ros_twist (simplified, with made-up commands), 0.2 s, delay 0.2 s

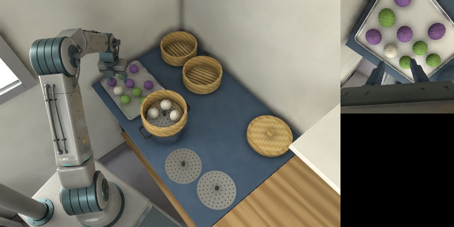R 493 311 105, 0 0 -100, 48 -88 0, 54. Camera 67 -350 1042, 38 34 -86, 59 -81 -5

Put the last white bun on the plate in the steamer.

twist: {linear: {x: 0.002, y: 0.009, z: -0.039}, angular: {x: 0.00, y: 0.00, z: 0.00}}
gripper: {position: 0.054}
